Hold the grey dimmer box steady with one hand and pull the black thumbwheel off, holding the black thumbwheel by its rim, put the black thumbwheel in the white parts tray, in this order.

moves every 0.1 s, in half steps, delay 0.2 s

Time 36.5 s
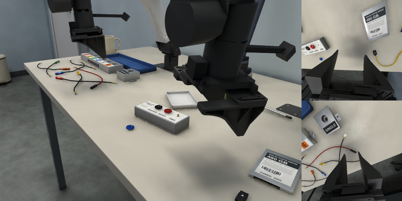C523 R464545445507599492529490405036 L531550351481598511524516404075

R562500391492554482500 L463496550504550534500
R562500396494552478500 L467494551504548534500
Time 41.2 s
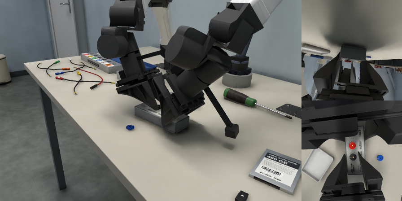C523 R508561389534589470446492416020 L512566383445570546437501422056

R500488496498498499500 L556554494495494468500
R496466488490500498500 L567562488493492463500
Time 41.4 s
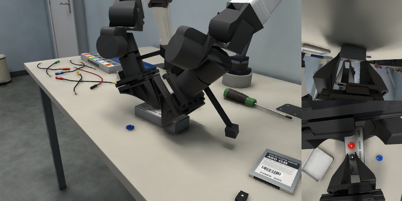C523 R508561389535589470447492416019 L512567382445570545437501422056

R496448483486500499500 L579572490492492456500
R494432476480500496500 L591580488489490451500
R493420474475500497500 L603588484489488446500
R492408471472500495500 L612596484487488441500
R490398470469500497500 L620600485486488437500
R489390468465500495500 L626602480487486435500
R490384466464500494500 L627602483
R489378463461498495500 L627602483485488434500
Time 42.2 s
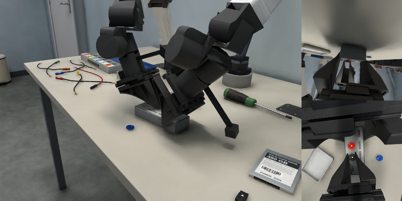C523 R508560389535588469446492416019 L513567383446571545437502422056

R489378463
hold
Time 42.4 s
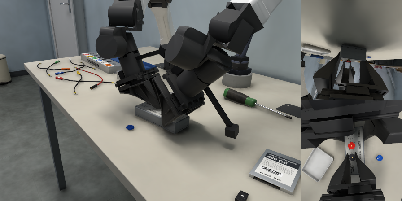C523 R508560389536588469446492416019 L513567383446571545437502422056

hold
hold
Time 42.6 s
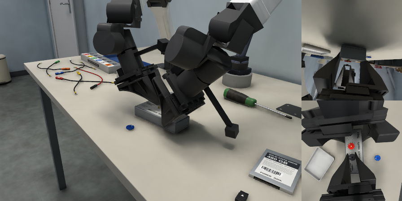C523 R506552387537585462446487417019 L513567383446571545437502422056

R505474515496498500500 L603584484489490446500
R510478540499498502500 L580566486491492458500
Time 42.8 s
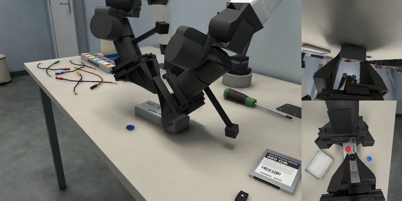C523 R506547385537583458446482418019 L513567383446571545437502422056

R524482572507496503500 L559550491493494467500
R535492591513494505500 L539532494495496479500
